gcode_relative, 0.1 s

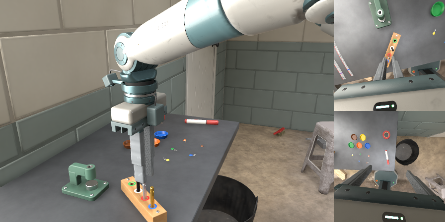R 574 4 356, 0 0 -100, 0 -100 0, 128. L 476 573 94, 0 -1 -100, 0 -100 1, 19. Camera 174 1002 410, 47 -82 -32, -87 -49 -1

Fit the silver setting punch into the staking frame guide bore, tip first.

T2 G91 G1 X0.2 Y-0.6 Z-5.4
